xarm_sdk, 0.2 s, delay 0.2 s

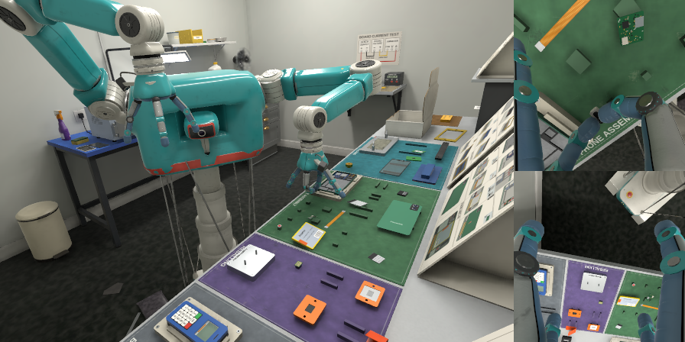R 397 -136 287, 0 0 -100, 0 100 0, 126, tips 0 -73 123, 72 0 123, 0 72 123, -72 0 123. L 387 248 45, 6 3 -100, 54 -84 1, 4, tips 0 8 111, 87 0 116, 0 -9 111, -86 0 116. Base. Camera 1071 -146 447, -88 29 -39, 34 94 -7
right.set_servo_cartesian([396.7, -136.1, 286.6, 180.0, -0.1, -180.0])
right.set_gripper_position(850)
right.move_thumb(0.0, -72.6, 123.2)
right.move_index(72.4, 0.0, 123.3)
right.move_middle(0.0, 72.4, 123.3)
right.move_ring(-72.4, 0.0, 123.3)
left.set_servo_cartesian([386.9, 248.0, 45.0, 179.4, -3.7, 32.7])
left.set_gripper_position(27)
left.move_thumb(0.0, 8.3, 111.1)
left.move_index(86.8, 0.0, 116.2)
left.move_middle(0.0, -9.2, 111.0)
left.move_ring(-86.3, 0.0, 116.2)
base.move(0.0, 0.0, 0.0)

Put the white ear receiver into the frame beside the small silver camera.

right.set_servo_cartesian([396.7, -136.0, 286.6, 180.0, -0.1, -180.0])
left.set_servo_cartesian([348.4, 336.8, 45.0, 179.9, -2.2, 33.2])
left.set_gripper_position(0)
left.move_thumb(0.0, 6.6, 109.4)
left.move_index(90.4, 0.0, 112.7)
left.move_middle(0.0, -5.4, 108.3)
left.move_ring(-87.0, 0.0, 115.7)
base.move(-0.1, 0.0, 0.0)
